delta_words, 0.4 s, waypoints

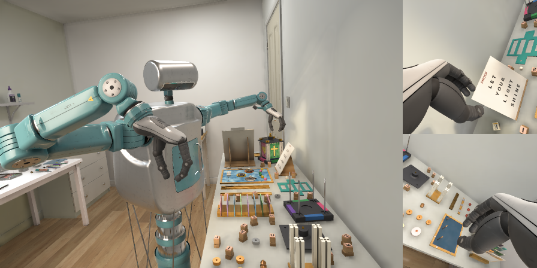R -79 173 513, 0 100 0, 95 0 -33, 19, tips 15 30 124, 22 65 126, 4 64 125. L 448 256 1460, -2 100 1, -76 -2 65, 32, tips 15 -24 124, 21 -70 125, 4 -70 126. Base. Camera 507, -1 17 99, 100 8 0

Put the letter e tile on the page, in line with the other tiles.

R right 0 open 1t500500500i500500500m500500500 L right 39 down 56 away 39 ccw 26 close 1t500500500i500500500m500500500 B500500500
